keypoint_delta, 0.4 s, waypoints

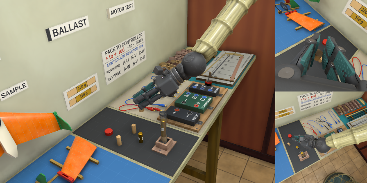R -29 483 798, -84 54 -4, -5 0 100, 17. Camera 1518, -4 49 87, 100 8 0

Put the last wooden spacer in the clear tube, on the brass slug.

R555453451501502519503502485
